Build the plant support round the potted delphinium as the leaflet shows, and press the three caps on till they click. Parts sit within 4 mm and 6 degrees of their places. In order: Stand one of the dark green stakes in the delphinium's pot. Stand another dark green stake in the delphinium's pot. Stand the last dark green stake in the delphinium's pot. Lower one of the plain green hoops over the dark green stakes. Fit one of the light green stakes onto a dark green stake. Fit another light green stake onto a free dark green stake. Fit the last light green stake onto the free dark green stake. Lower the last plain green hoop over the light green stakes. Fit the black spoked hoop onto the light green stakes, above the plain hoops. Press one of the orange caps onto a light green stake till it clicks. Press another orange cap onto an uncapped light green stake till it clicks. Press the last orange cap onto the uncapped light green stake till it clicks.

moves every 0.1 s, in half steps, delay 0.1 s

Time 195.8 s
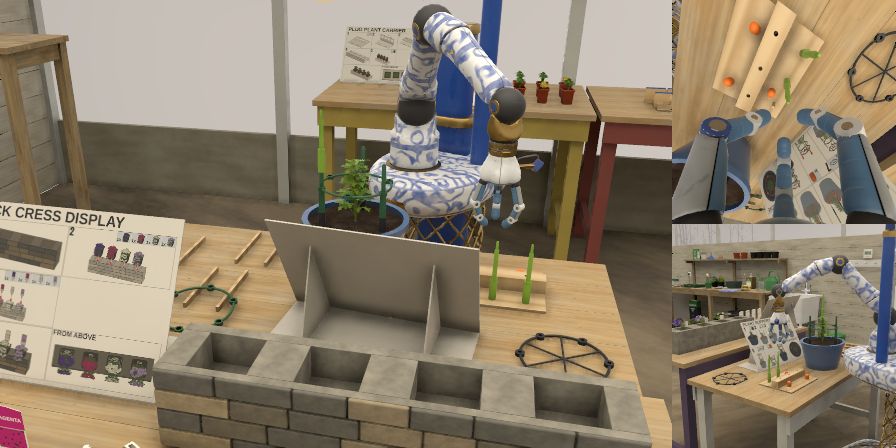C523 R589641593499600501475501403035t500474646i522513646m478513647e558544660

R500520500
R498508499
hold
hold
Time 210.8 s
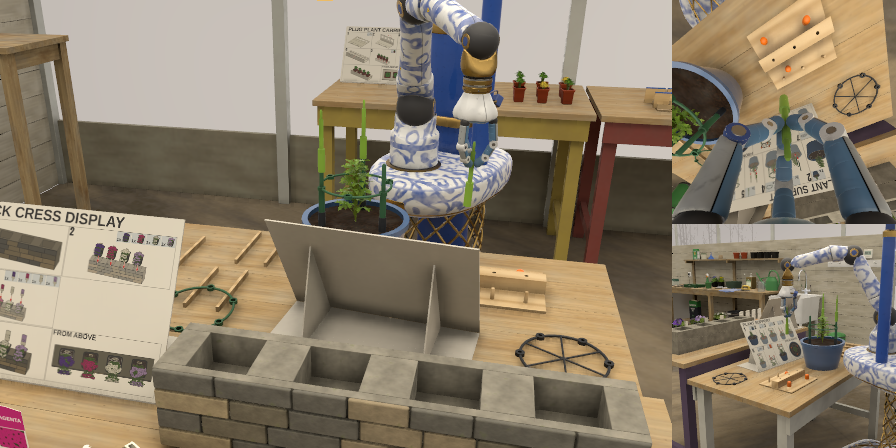C523 R569604599500600500530500405004t500492646i510506647m491505646e548531679

R407440527502498501500
R409442528502498501500
R407444527502498501500
R407448527502498501500
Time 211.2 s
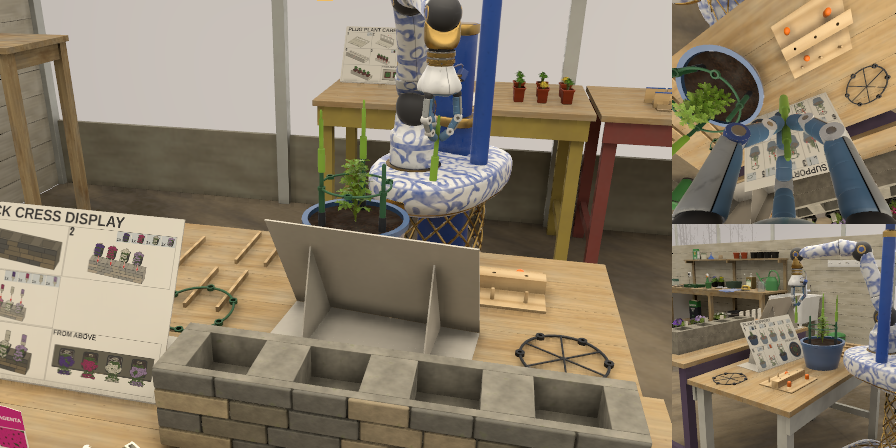C523 R550592605501600500532500405004t500492646i510506647m491505646e545527688

R410454526502498501500
R415462523499496502500
R427476520
R444490516
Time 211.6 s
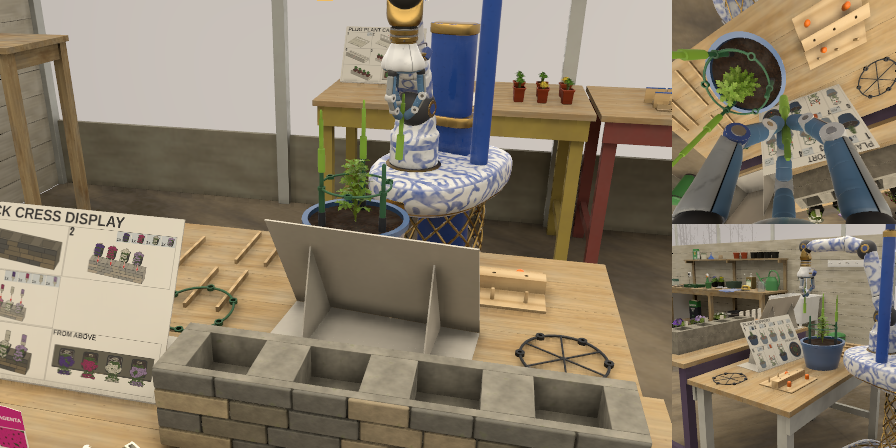C523 R531583611501600500534499406004t500492646i510506647m491505646e542526692

R466510510502500501500t500511494i486490491m513494493
R483522504t500509496i488492493m511495495
R493516501
Rt500509495m511495494
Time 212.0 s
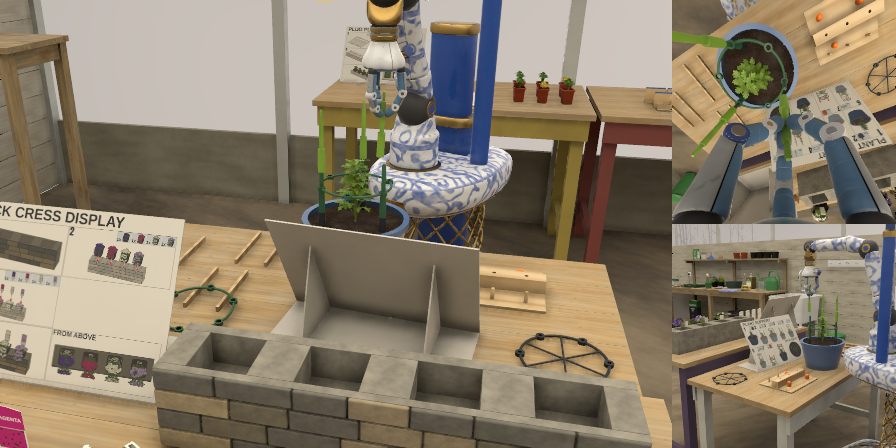C523 R525585613500600500534500406004t500491647i510506647m491505646e541526693

hold
hold
R500500500
hold
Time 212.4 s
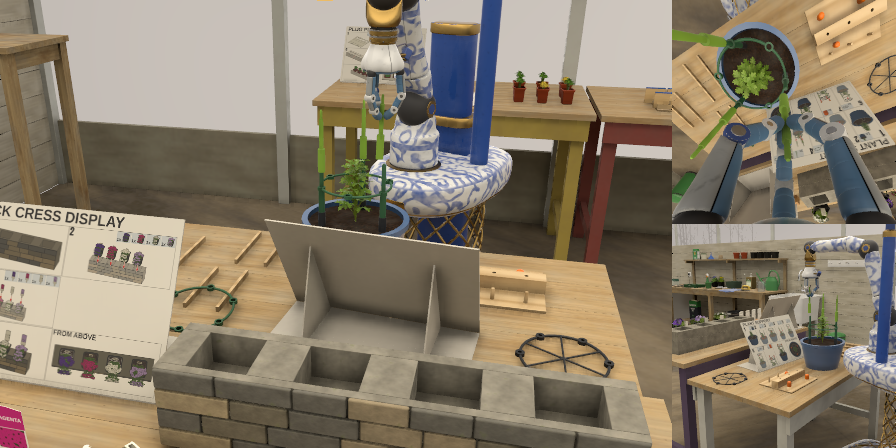C523 R525585613500600500534500406004t500491646i510506647m491505646e541526693

hold
R505504504499500497500
R507508509500500496500
R508510512500500496500
R509514510500500496500
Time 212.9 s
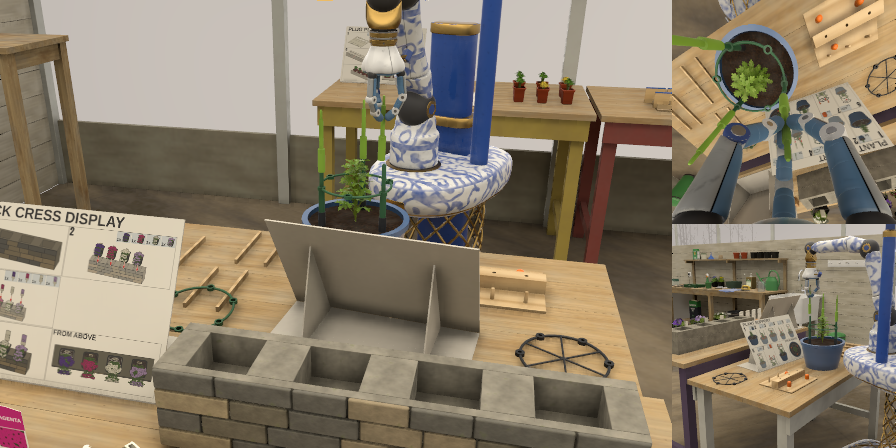C523 R526587614502600500534499406004t500491646i510506647m491505646e542525694

R504512506
R501508503
R498506499
R499508497
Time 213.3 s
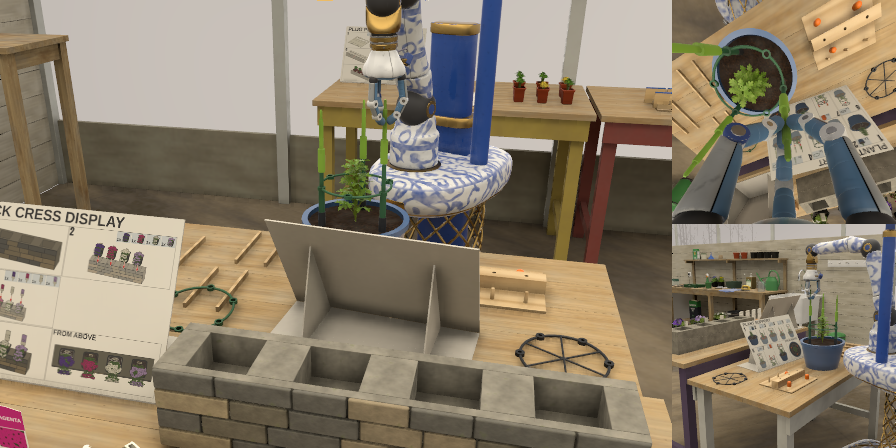C523 R527589615504600500534498406004t500491646i510506647m491505646e542525695

R499508497
R500508500
R499506502
hold
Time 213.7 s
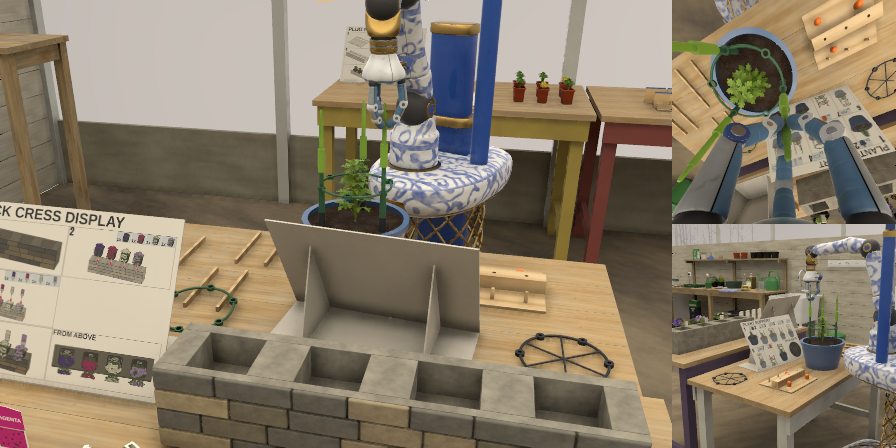C523 R527590615504600500534499406004t500491646i510506647m491505646e542525695

R500500500
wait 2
R500508500
R500518500
R500524500
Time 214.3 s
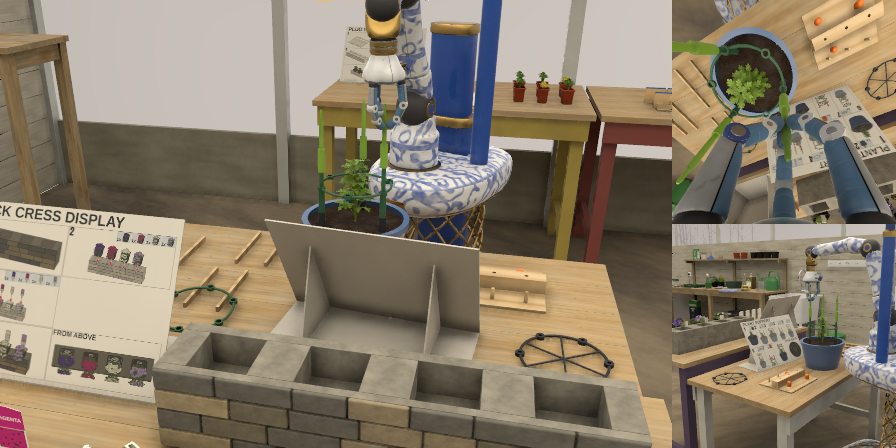C523 R527591615504600500534499406004t500491646i510506647m491505646e542525695

R500524500
R500518500
R500512500
R499506502
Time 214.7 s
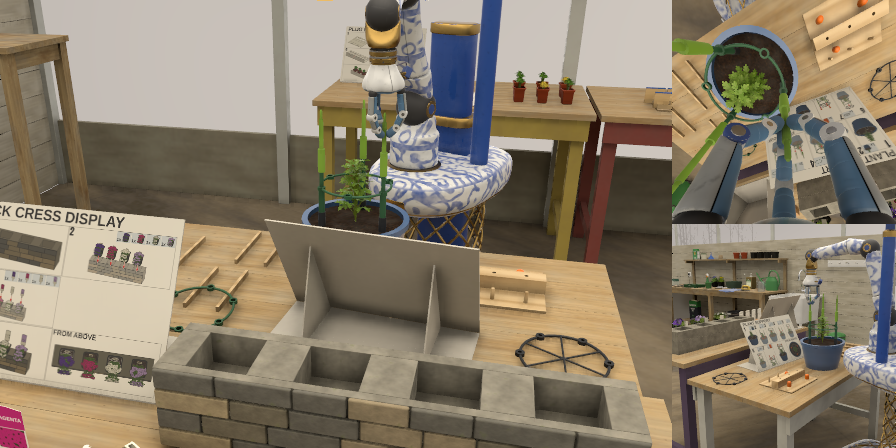C523 R527596615504600500534499406004t500491646i510506647m491505646e542525694

Rt501509495i487491492m512494493
Rt501510495i485490491m513493492
Rt501512494i484489490m515492491
Rt501509495i487492492m512494493
R501502498t500503499i495497498m504498498
Rt500499500i501500500m499500500
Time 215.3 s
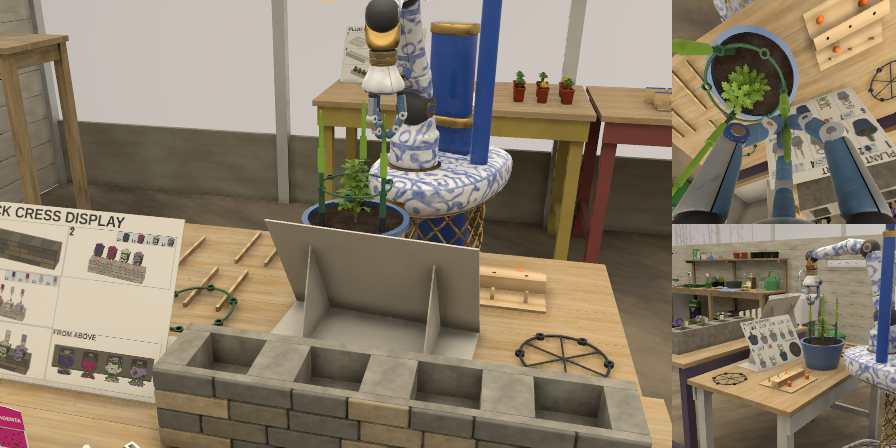C523 R527596615504600500534498406004t500491646i510506647m491505646e542525695

R500500500t500499500i501501500m499501500
R500498500t500498500i502501500m499501500
R500488500t500498500i502501500m498501500
R500474500t500493500i505503500m495503500
R499458502t500488500i509505500m490506500
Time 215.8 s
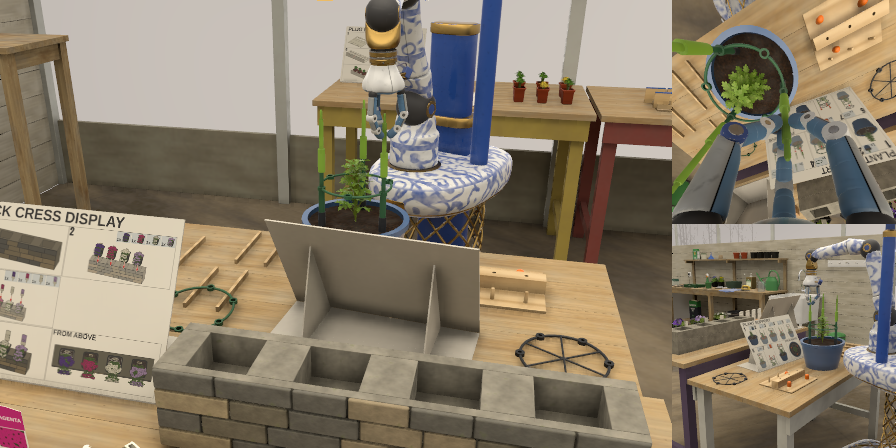C523 R527595615504600500534498406009t500489647i513507647m489506646e542525694

R500450500t500484500i512507500m486508500
R500446500t500482500i515509500m484509500
R500444500t500482500i516509500m484509500
R500446500t500482500i517510500m483510500
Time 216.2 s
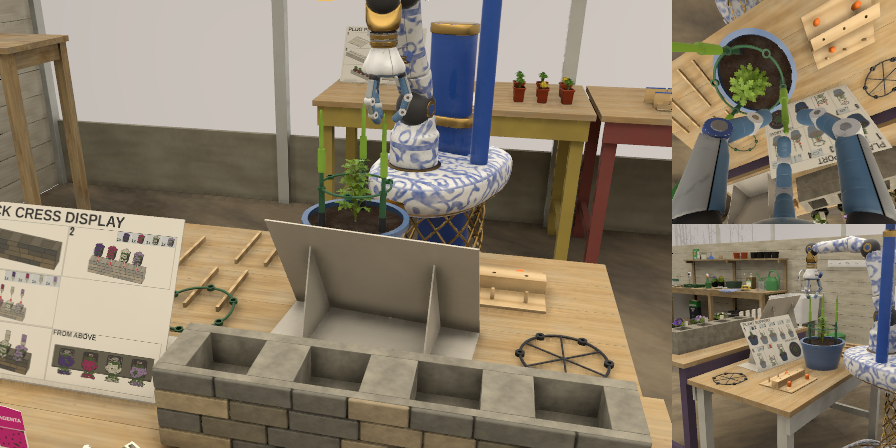C523 R527586615504600500534498406038t500473647i524514647m477513646e542525695

R500456500500500500500t500482500i517510500m483510500
R500484500t500482500i517510500m483510500
R500510500t500482500i517510499m483510500
R500514500t500482500i516509499m483509500
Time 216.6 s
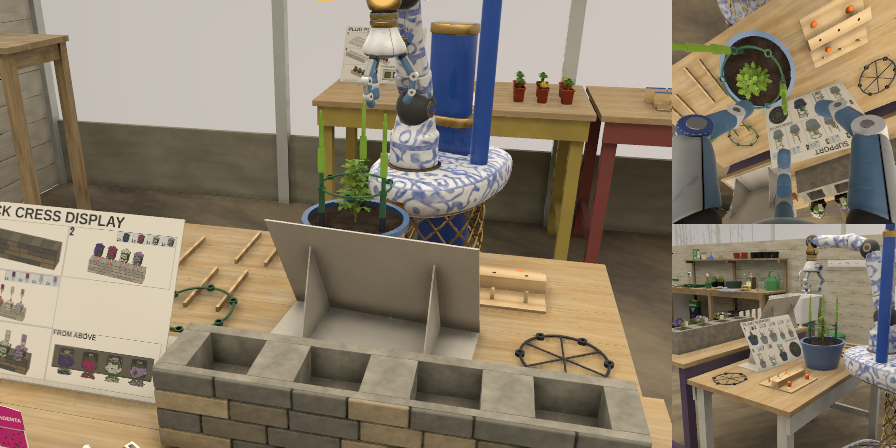C523 R527578615504600499534498406089t500447647i546527647m455526647e542525694

Rt500484500i516509499m484509500
Rt500482500i516509500m484509500
Rt500483499i516509498m484509498
Rt500482495i516509494m484509494
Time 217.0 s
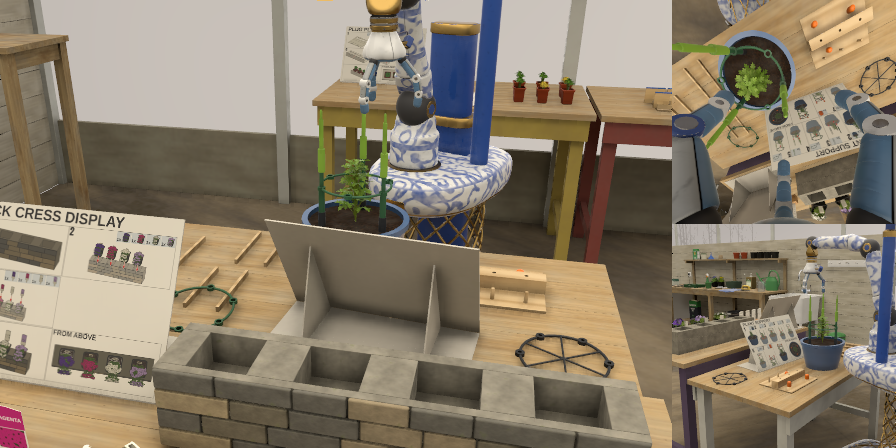C523 R527579615504600500534498406135t500425647i566538647m434538647e542525694

Rt500484492i515509491m485509491
Rt500485489i516510488m484510488 B504496500
Rt500481486i518510487m483510487 B513486500
Rt500484487i513508489m486508489 B523473500
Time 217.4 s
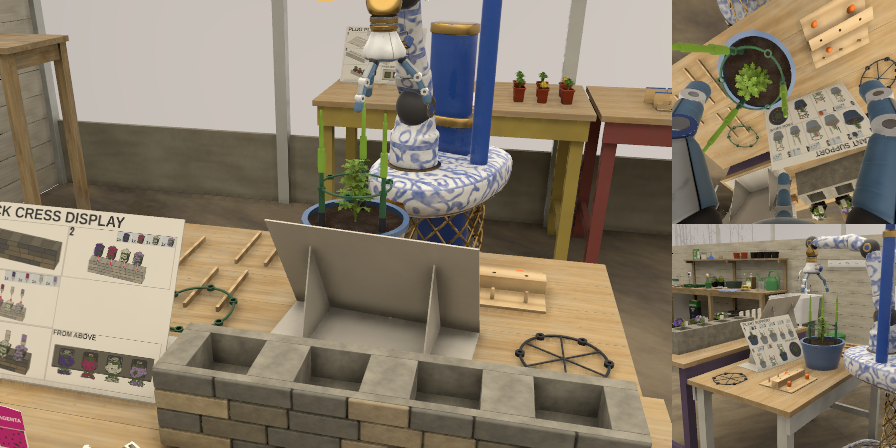C523 R526579614503600499534498406142t500405638i585549637m416549637e539525694

B530465500
B533463500
B531466500
B523473500
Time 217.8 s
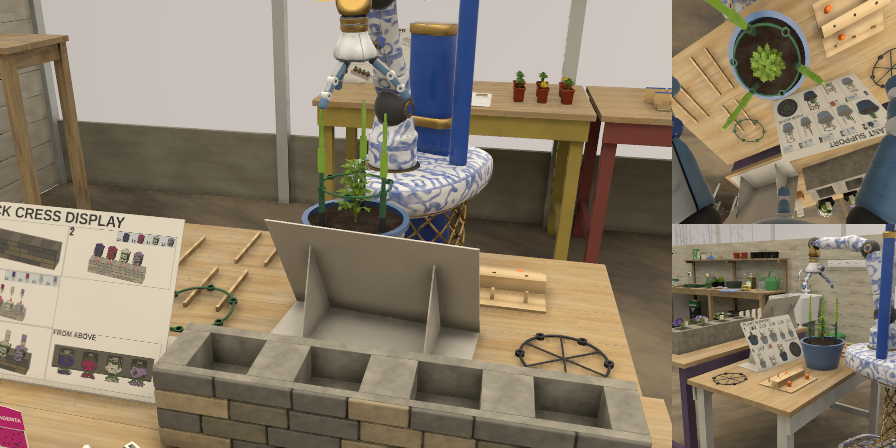C523 R506579612504600500534498406142t500392627i593554630m406554630e520525692

Ri503501498 B512485500
R506498502
B502499500
B502498500
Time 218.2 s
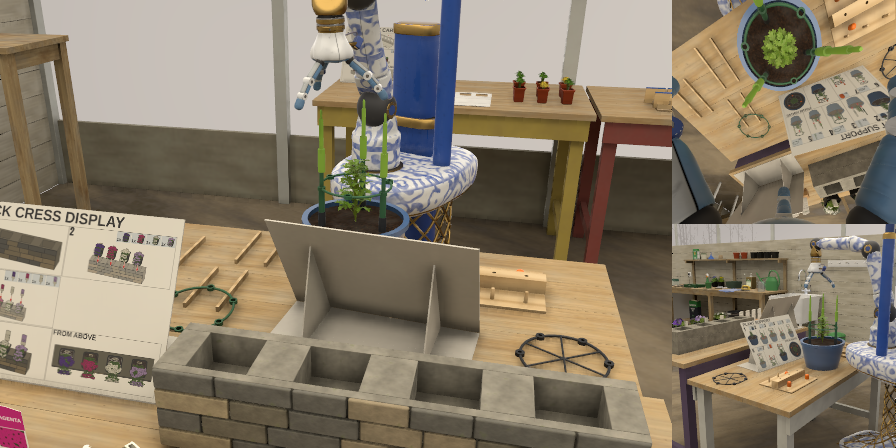C523 R500579612504600499534498406142t500392627i596555628m406554630e515525691

B502497500
B502497500
B503497500
B504496500
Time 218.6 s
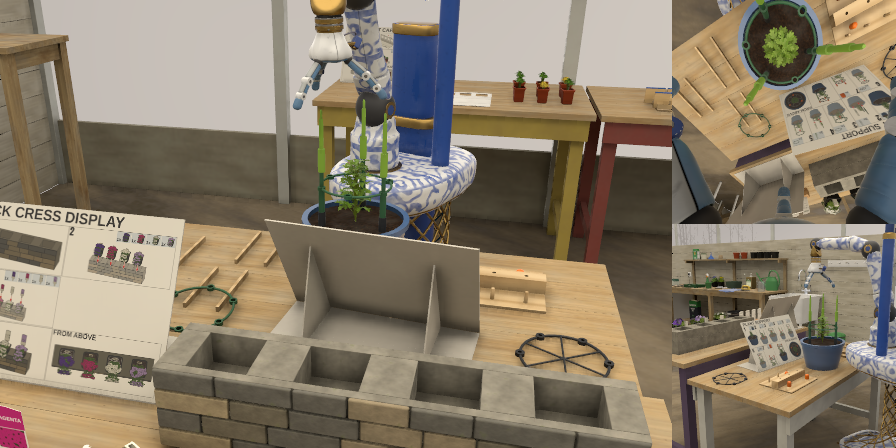C523 R498579612504600499534498406142t500392627i596555628m406554630e513525691

B505495500
B505494500
B506494500
B506493500
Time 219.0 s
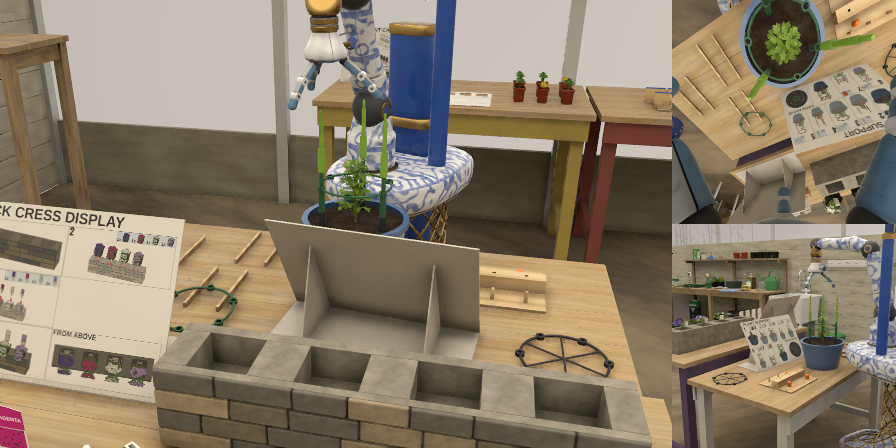C523 R495579611504600500534498406142t500392627i596555628m406554630e510525691

B507492500
B507492500
B507492500
B507492500
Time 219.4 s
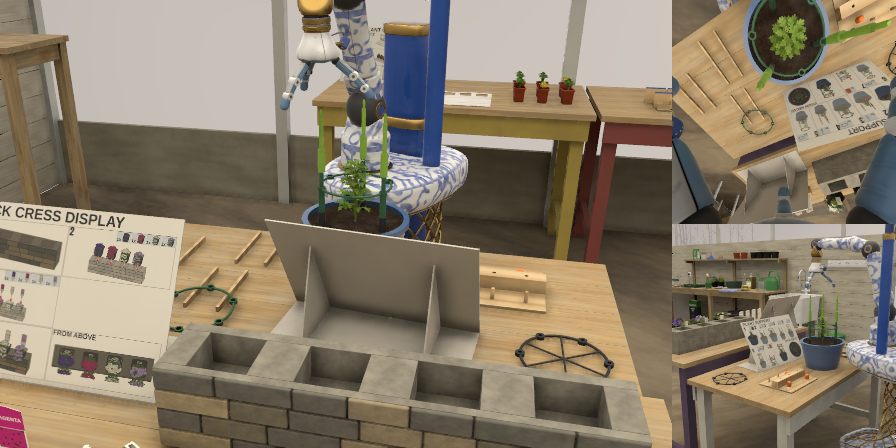C523 R490579611504600500534498406142t500392627i596555628m406554630e505525690

B507492500
B507492500
B507492500
B508492500
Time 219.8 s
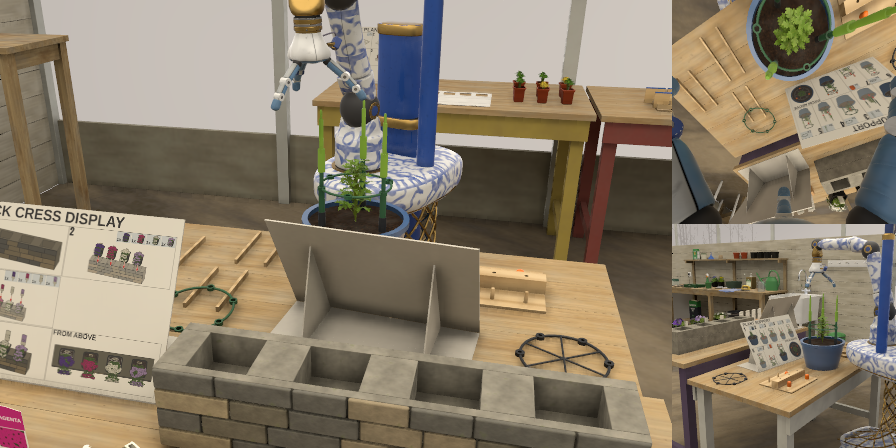C523 R486579610504600500534498406142t500392627i596555628m406554630e502525690

B507492500
B507492500
B506492500
B506493500
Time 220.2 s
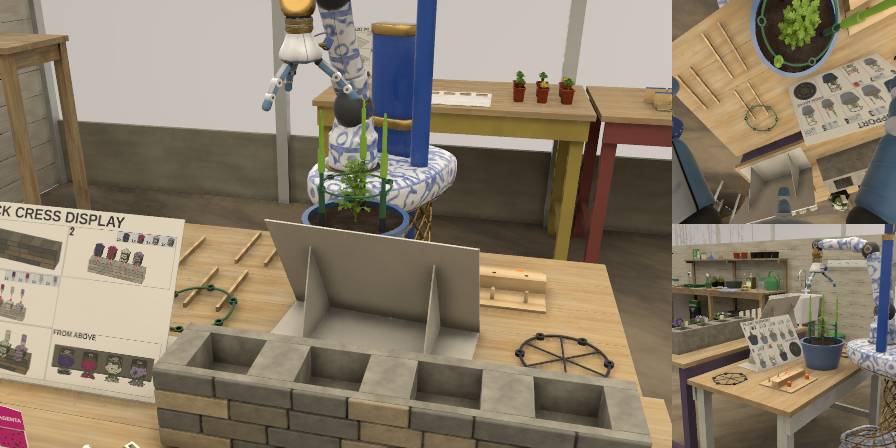C523 R481579610504600499534498406142t500392627i596555628m406554630e497525689

B506494500
B505495500
B504495500
B504495500
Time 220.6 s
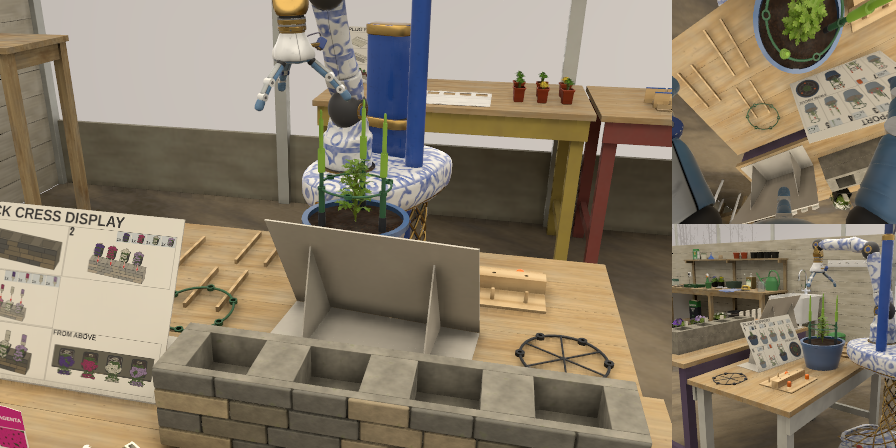C523 R478579609504600500534498406142t500392627i596555628m406554630e494525689

B504496500
B503497500
B502498500
hold
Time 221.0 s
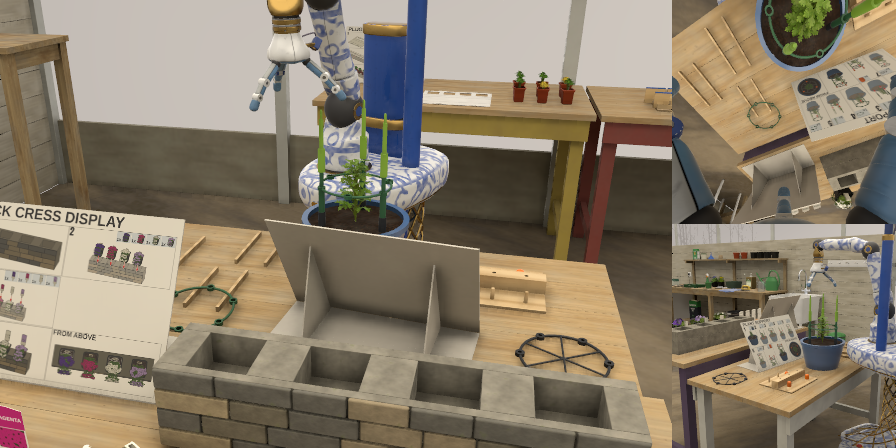C523 R476579609504600500534498406142t500392627i596555628m406554630e492525689

hold
B500499500
hold
hold
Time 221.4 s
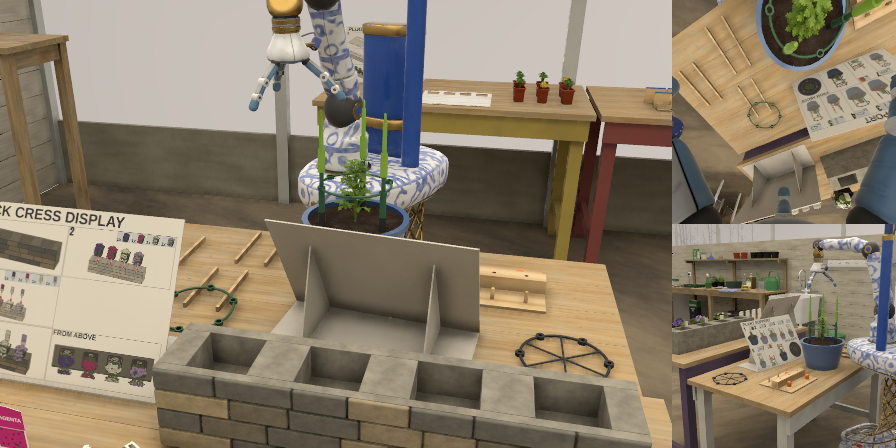C523 R476579609504600500534498406142t500392627i596555628m406554630e491525689

B501499500
hold
B502499500
B502498500
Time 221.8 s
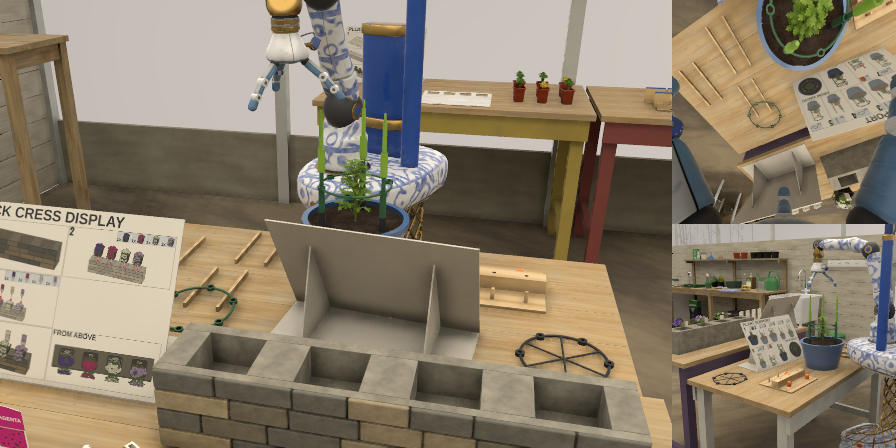C523 R475579609504600500534498406142t500392627i596555628m406554630e491525689

hold
B502498500
B503497500
B503497500
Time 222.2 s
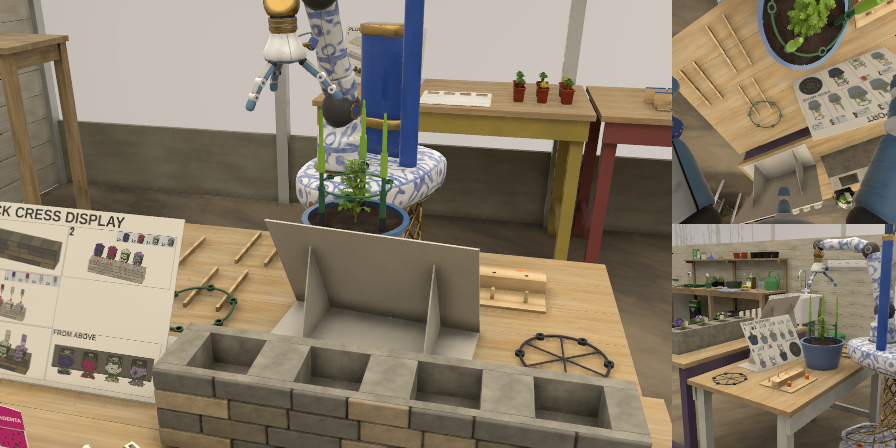C523 R474579609503600499534498406142t500392627i596555628m406554630e489525688

B502497500
B502497500
B503497500
B504497500
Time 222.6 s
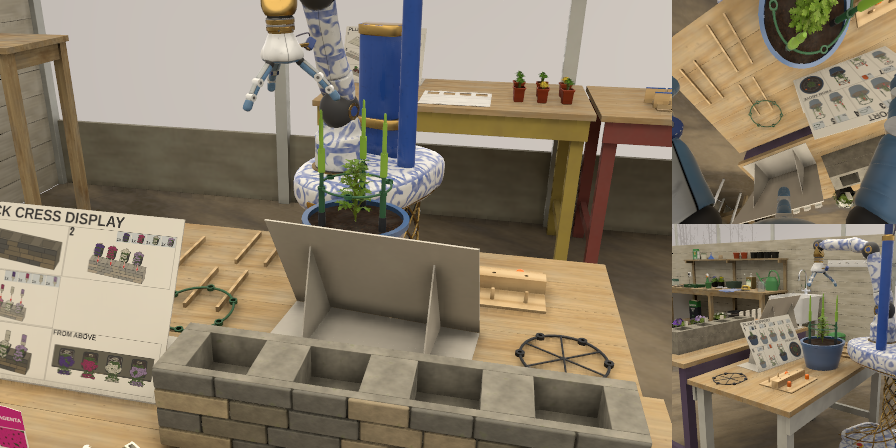C523 R472579609504600499534498406142t500392627i596555628m406554630e488525688

B503496500
B503496500
B503496500
B504496500
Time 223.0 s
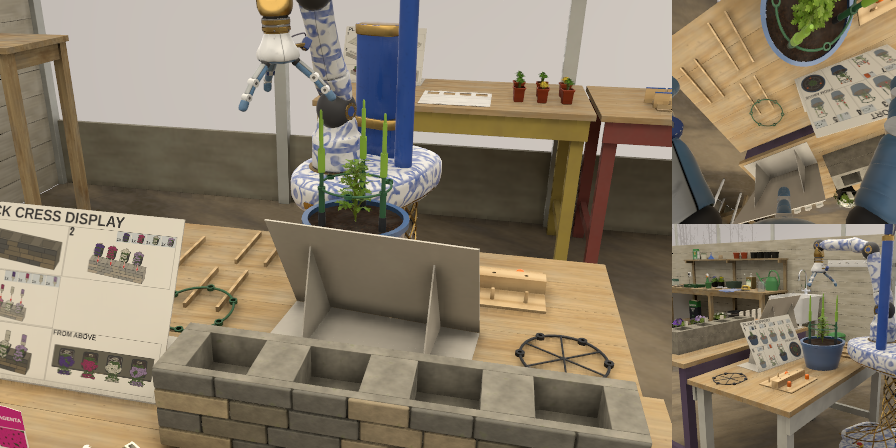C523 R470579608504600499534498406142t500392627i596555628m406554630e486525688

B504496500
B504496500
B503496500
B504496500
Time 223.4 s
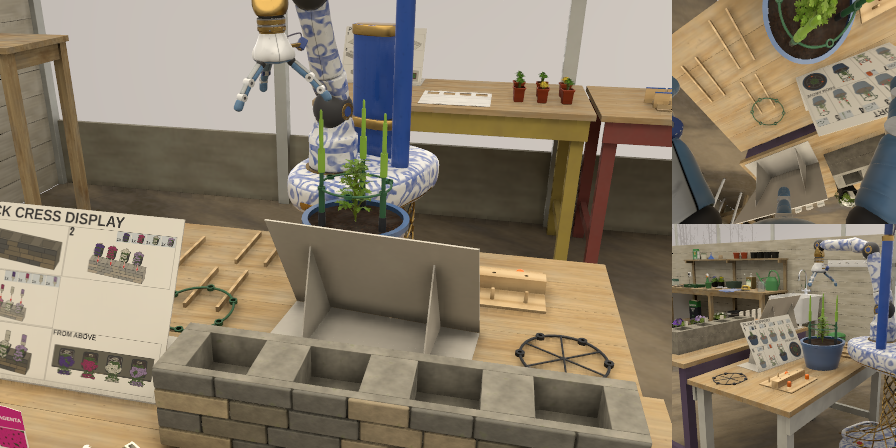C523 R468579608504600500534498406142t500392627i596555628m406554630e484525688

B504495500
B504495500
B499501500
hold
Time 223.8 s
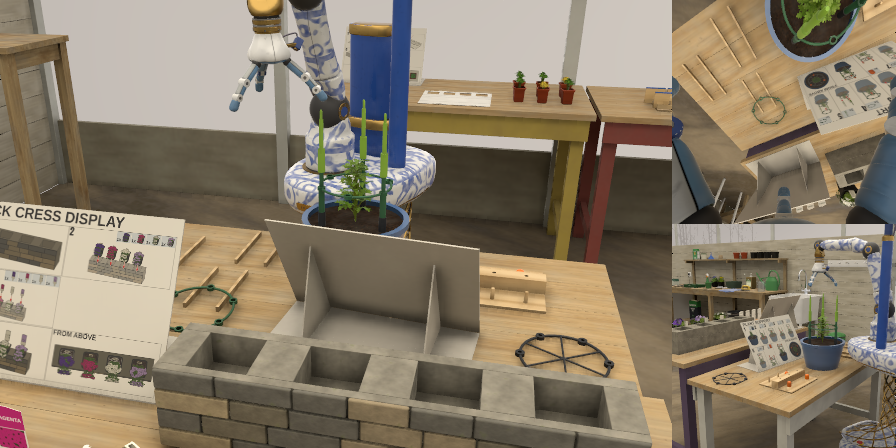C523 R465579608504600499534498406142t500392627i596555628m406554630e482525688

hold
hold
hold
hold
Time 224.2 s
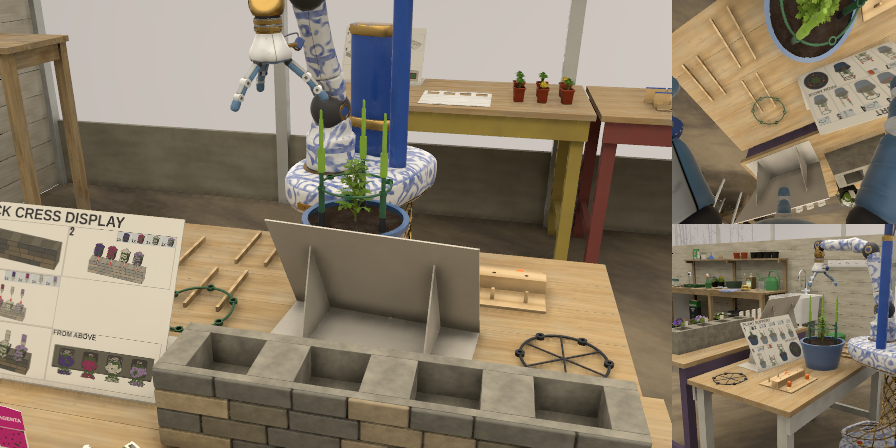C523 R466579608504600500534498406142t500392627i596555628m406554630e482525688

hold
hold
hold
hold
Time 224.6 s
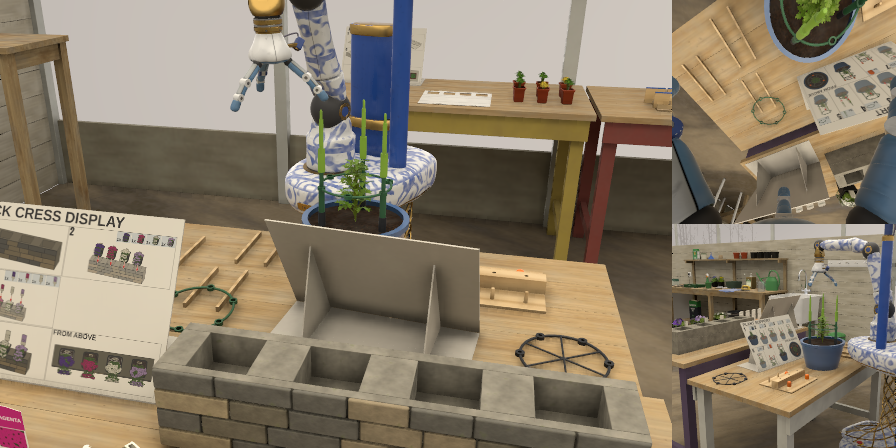C523 R467579608504600500534498406142t500392627i596555628m406554630e482525688

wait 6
B499501500
B497503500
B496504500
B497504500
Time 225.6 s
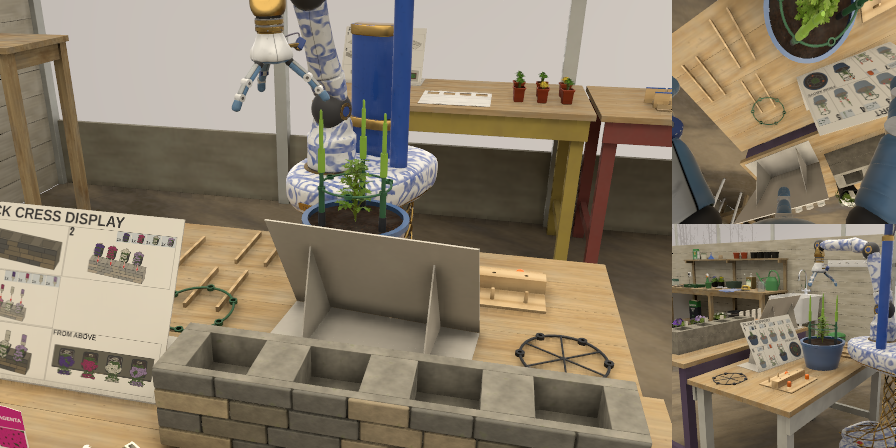C523 R468579608504600500534498406142t500392627i596555628m406554630e484525688

R498500499 B501499500
R493506495500506500500
R481516492500512500500
R476534486502518501500
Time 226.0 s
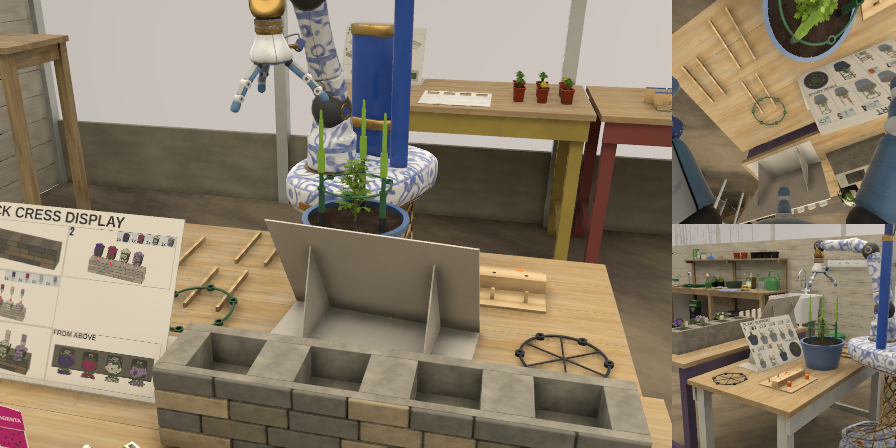C523 R466581607504600499530498405142t500392627i596555628m406554630e483526687

R466554477502522501500
R451574471502524501500
R449584471502526501500
R450590469502526501500
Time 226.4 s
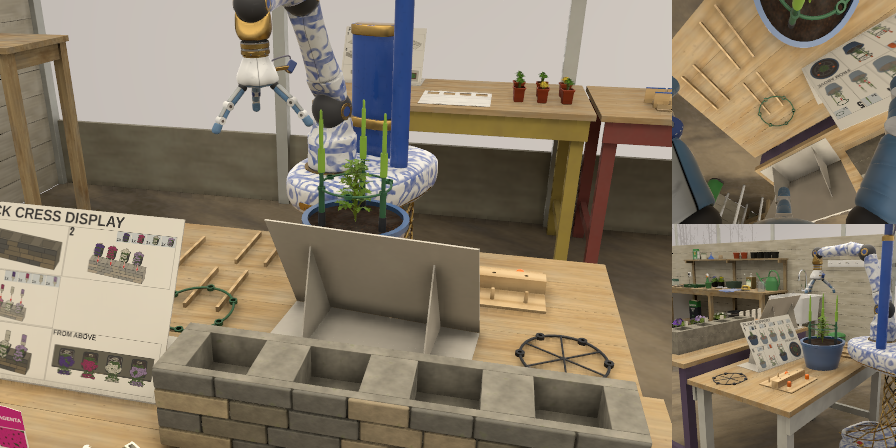C523 R457595602503600501513501401142t500392627i596555628m406554630e477529680

R446592467501524503500
R446592467501524503500
R448592468499524502500
R447592470499524502500
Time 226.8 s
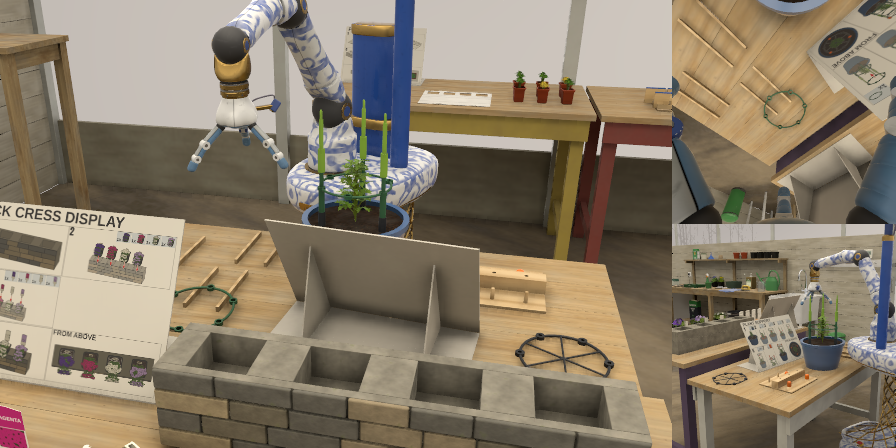C523 R448612596503600502497503400142t500392627i596555628m406554630e471535673

R449592471499522502500
R450592469499522502500
R452594470501522503500
R451596471501522503500
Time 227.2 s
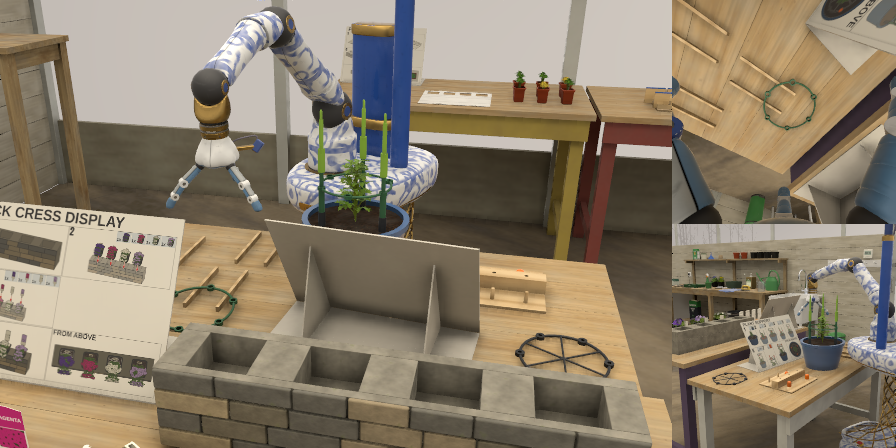C523 R436634590503600503479504402142t500392627i596555628m406554630e462548661

R453596472499520502500
R455598473499520502500
R459598474499520502500
R462600476499520502500
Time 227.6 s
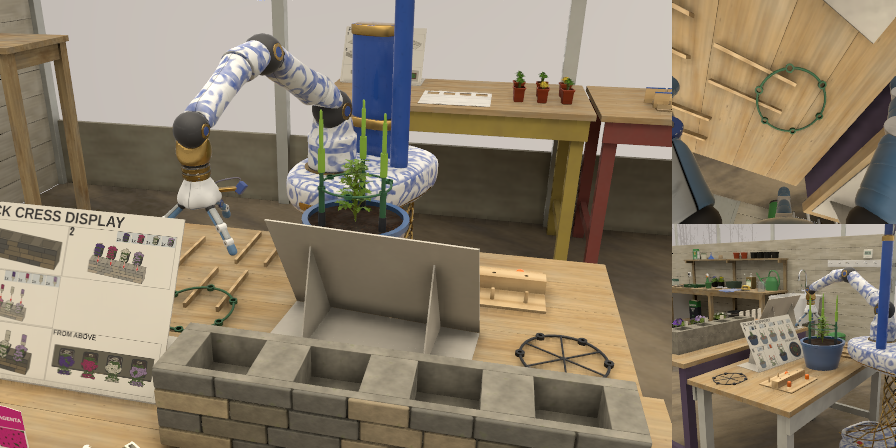C523 R428652585503600504466505406142t500392627i596555628m406554630e458559654

R467598480499518502500
R476590486499512502500
R485576489
R493558495
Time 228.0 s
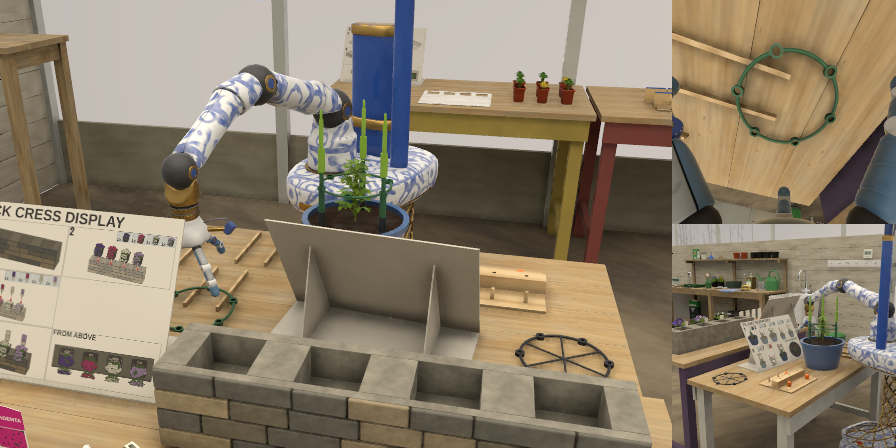C523 R422672581503600505456506410142t500392627i596555628m406554630e454576646

R497540497
R498518499
R500506500
hold
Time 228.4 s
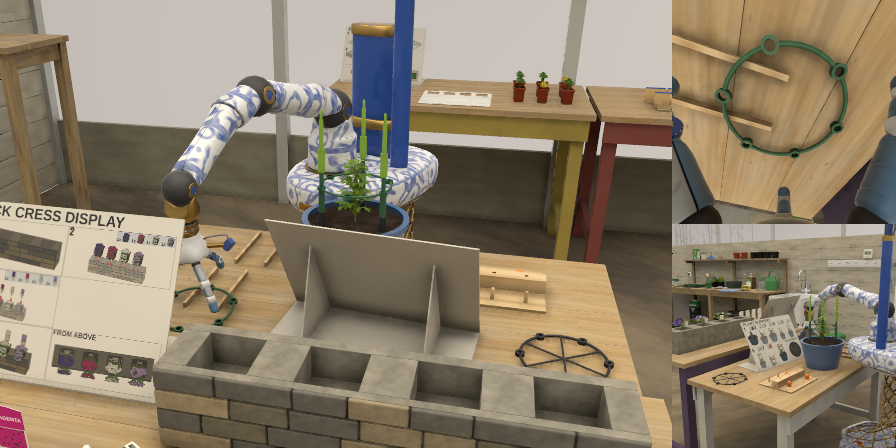C523 R421679581502600504457505410142t500392627i596555628m406554630e453582645

hold
hold
R500508500502502501500t500504504i496498503m503498503
R501518498t500506505i495497504m505497504
R500524496504500500500
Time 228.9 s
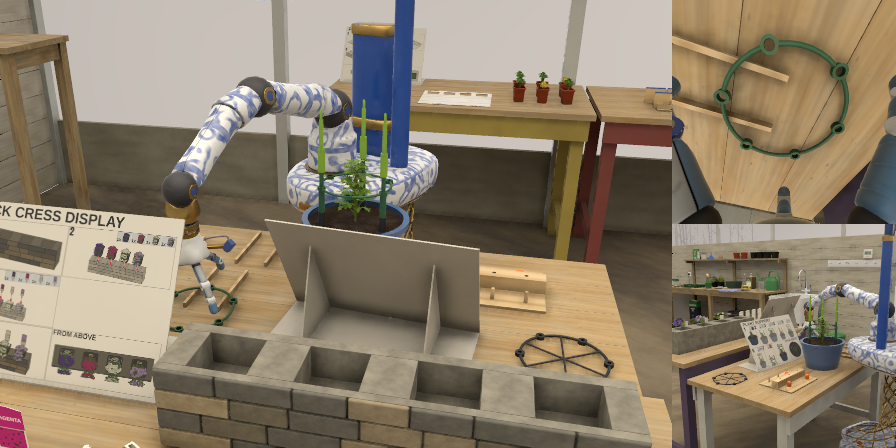C523 R421681581502600505456505410142t500395630i593554631m408553631e453584644

R499526497t500504504i495497503m504498502
R500530500503502499500t500501501i499500501m500500499
R501534503t500505503i494497504m505497503
R501534503t500502501i499500500m501500500
